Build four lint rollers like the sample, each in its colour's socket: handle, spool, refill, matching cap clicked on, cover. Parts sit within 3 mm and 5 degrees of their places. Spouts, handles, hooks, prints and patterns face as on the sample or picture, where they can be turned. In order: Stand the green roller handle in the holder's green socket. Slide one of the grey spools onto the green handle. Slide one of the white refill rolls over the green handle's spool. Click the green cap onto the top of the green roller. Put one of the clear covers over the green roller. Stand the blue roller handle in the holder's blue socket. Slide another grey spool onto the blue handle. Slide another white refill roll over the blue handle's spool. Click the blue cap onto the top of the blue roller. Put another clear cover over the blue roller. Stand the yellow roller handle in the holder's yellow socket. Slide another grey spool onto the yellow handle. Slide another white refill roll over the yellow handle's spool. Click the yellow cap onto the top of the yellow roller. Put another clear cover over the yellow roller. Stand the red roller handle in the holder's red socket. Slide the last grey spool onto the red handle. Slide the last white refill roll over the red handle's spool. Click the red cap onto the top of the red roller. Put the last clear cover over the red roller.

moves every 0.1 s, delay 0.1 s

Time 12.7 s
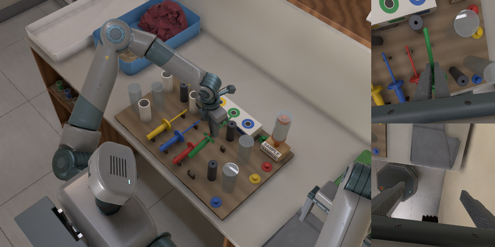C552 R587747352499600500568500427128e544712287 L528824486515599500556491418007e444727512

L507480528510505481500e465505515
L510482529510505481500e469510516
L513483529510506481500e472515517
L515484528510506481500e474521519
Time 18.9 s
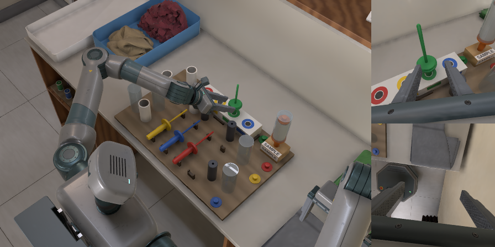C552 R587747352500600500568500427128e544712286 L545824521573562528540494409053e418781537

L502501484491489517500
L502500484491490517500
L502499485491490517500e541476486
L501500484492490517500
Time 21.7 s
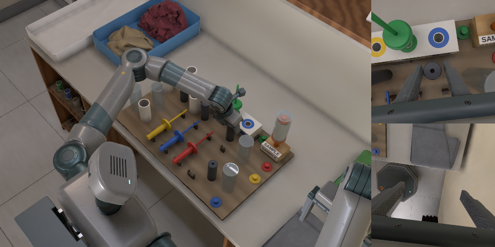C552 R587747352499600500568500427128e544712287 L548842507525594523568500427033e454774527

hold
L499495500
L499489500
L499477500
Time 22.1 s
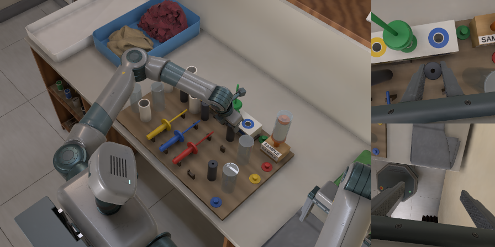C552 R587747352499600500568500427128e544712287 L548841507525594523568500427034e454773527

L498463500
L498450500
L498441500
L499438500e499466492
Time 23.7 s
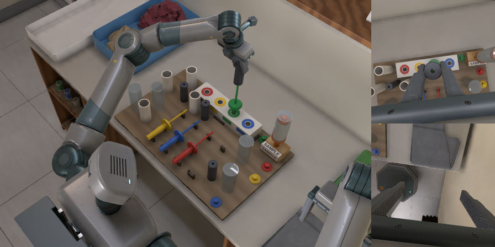C552 R587747352500600500568500427128e544712286 L552779529525594522568500427034e455744518

hold
L498501501
hold
hold
hold
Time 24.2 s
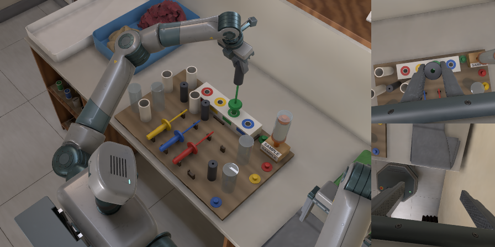C552 R587747352499600500568500427128e544712286 L552781530525594523568500427034e455745518

L499501500
L499503501
L499505501
L499506501
L499508500
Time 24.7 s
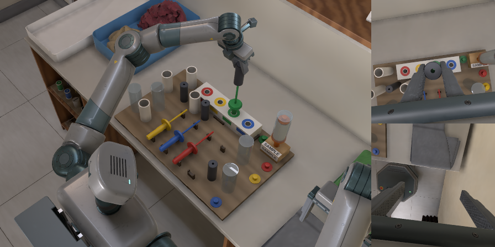C552 R587747352499600500568500427128e544712286 L552782530525594523568500427034e455746519

L498510500
L498511500
L498510500
hold
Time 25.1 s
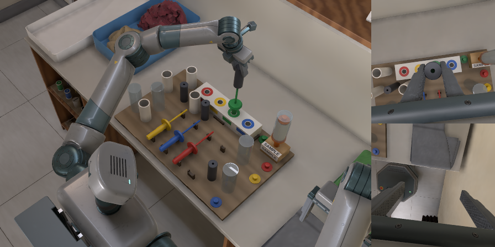C552 R587747352499600500568500427128e544712286 L553786530525594523568500427034e454748520

hold
hold
L498504500
L498510500
L499522501
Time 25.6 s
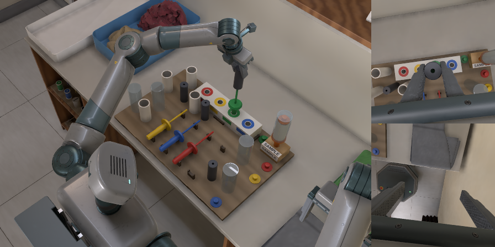C552 R587747352499600500568500427128e544712286 L552787530525594523568500427034e454749520

L499532501
L499541500
L498544499
L498540500e496520508
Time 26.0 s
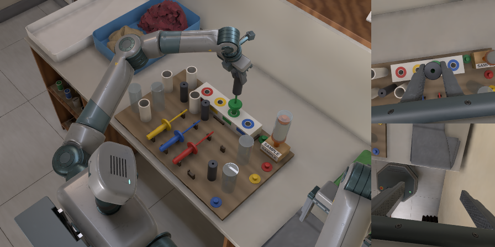C552 R587747352499600500568500427128e544712286 L553798530525594523568500427034e453754523

L498533500e497516506
L498522500e499509503
L499514499e501508502
hold
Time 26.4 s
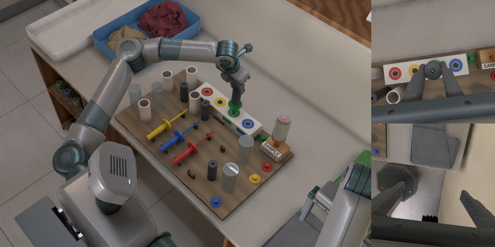C552 R587747352499600500568500427128e544712286 L552811530525594523568500427034e452760525

L499502500
hold
hold
L499500500500501500512
hold
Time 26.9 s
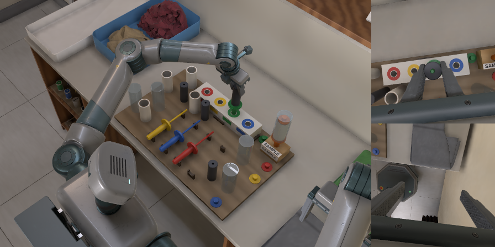C552 R587747352500600500568500427128e544712286 L553813530525594523568500427033e452761526

L498499500
hold
L496497498
L491497493
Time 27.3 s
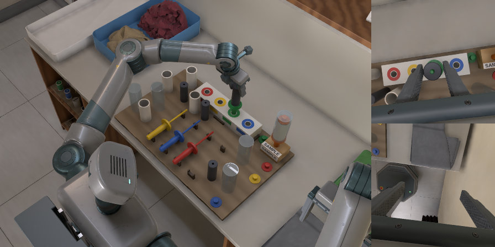C552 R587747352499600500568500427128e544712286 L553813530525594523567500426046e452761526

L483494486
L474491479
L465492480
L458496490
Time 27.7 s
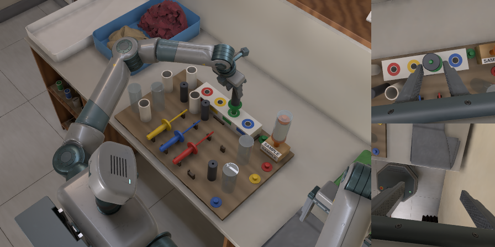C552 R587747352499600500568500427128e544712286 L548811526525594523568500426046e448760527

L454502507
L450508524
L450513536500499500519
L452514543e449514512
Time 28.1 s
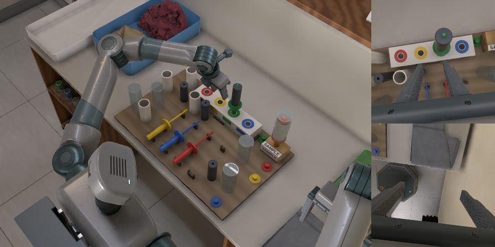C552 R587747352499600500568500427128e544712286 L532811526526594524567500426046e433761532

L457514547e454514509
L464514552e461513506
L472514556
L479514560
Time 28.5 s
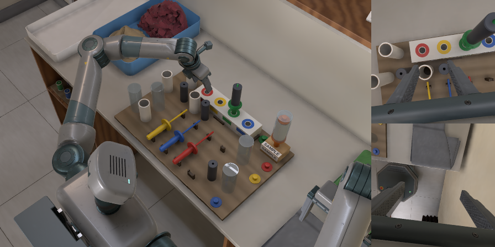C552 R587747352499600500568500427128e544712286 L517817543526594524568500427065e416766535

L485512562
L488512563
L491512559
L492512553
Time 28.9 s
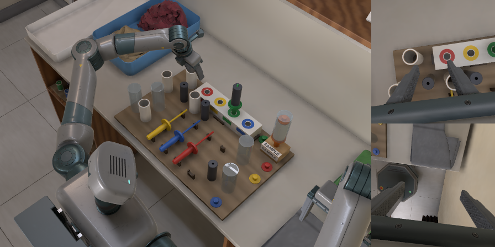C552 R587747352500600500568500427128e544712287 L510822565525594523568500427065e410771536

L495513539
L497513523501500500500
L499510510
hold
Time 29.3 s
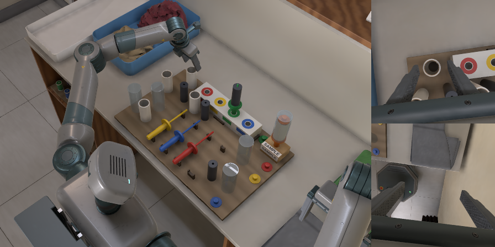C552 R587747353500600500568500427128e544712287 L508827581525594523568500427065e411774537

hold
hold
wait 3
L500499499
hold
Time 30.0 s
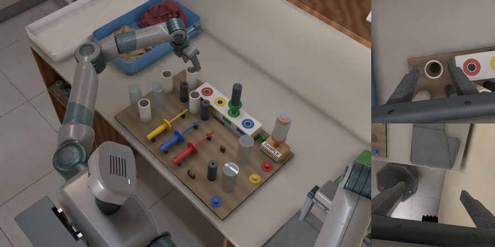C552 R587747352500600500568500427128e544712287 L508828582525594524568500427065e412775537

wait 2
L499504499
L499510500
L499521500
L499528500
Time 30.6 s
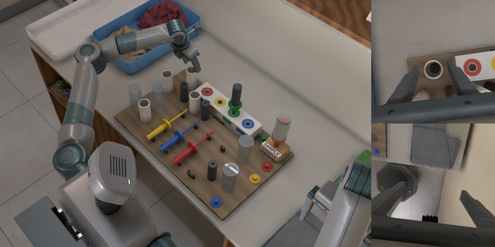C552 R587747352500600500568500427128e544712287 L508831582525594524568500427065e412776537

L499530500
L499524500
L499518499
L499511499
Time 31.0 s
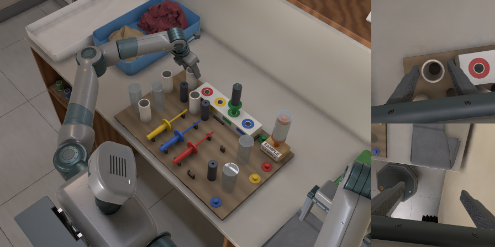C552 R587747353500600500568500427128e544712287 L508841582525594524568500427065e411780537

L499506499
hold
hold
L499499499499500500479
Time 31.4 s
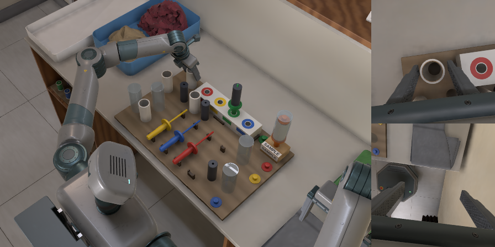C552 R587747352500600500568500427128e544712287 L508843582525594524568500427065e411782537

hold
hold
hold
L500497500
L500492500
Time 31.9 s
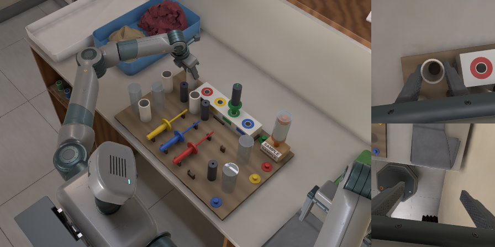C552 R587747352500600500568500427128e544712287 L508843582525594523568500427045e411782537

L500483499e502490499
L502469496501498500500
L504455492501496500500
L510447485500491500500
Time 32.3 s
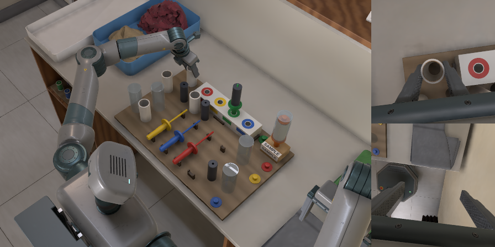C552 R587747353500600500568500427128e544712287 L508838582525594523568500427045e411779537

L515444479500487500500
L521446473500484500500
L525448469500483500500
L527452466500483500500
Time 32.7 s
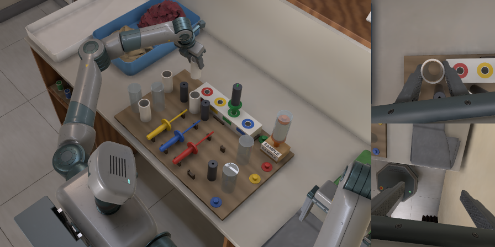C552 R587747352500600500568500427128e544712287 L514819575522594527578500437045e418769536

L529455463500483500500
L530458461500483500500
L531460461500483500500e546469480
L531461461500483500500
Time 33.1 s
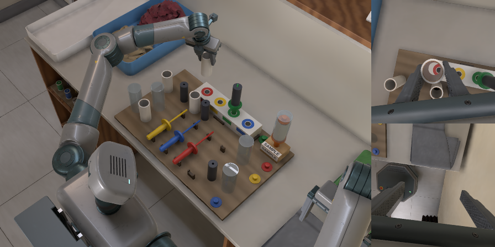C552 R587747352500600500568500427128e544712287 L524803563515594531590500456045e432759531

L532462460500483500500
L532462459500483500500
L532464459500483500500
L532467459500484500500
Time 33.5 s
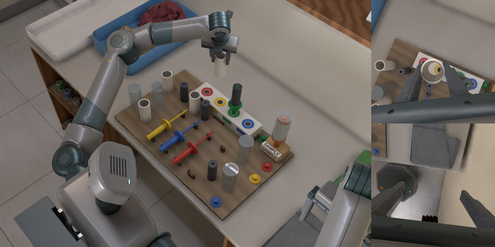C552 R587747352500600500568500427128e544712286 L536789548508594533597500476045e449748522

L531472460500486500500e545474459
L526485467500490499500e535481467
L519498475501494499500
L510510486
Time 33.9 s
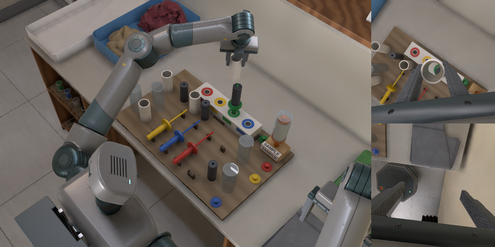C552 R588748352500600500568500427128e544712286 L548779534502594534600500494045e465739509

L504513494
hold
hold
L498500499
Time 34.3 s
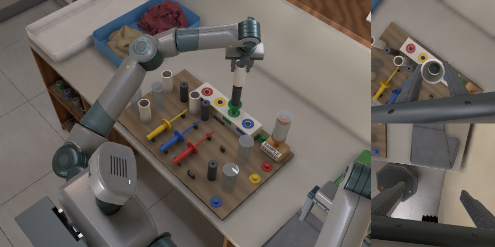C552 R587747352500600500568500427128e544712287 L551783531502594534600500496045e467740508

hold
hold
hold
hold
L498499501
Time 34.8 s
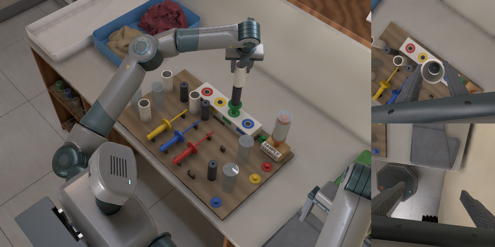C552 R587747352499600500568500427128e544712286 L551784531502594534600500496045e467740508

L497499501
hold
hold
hold
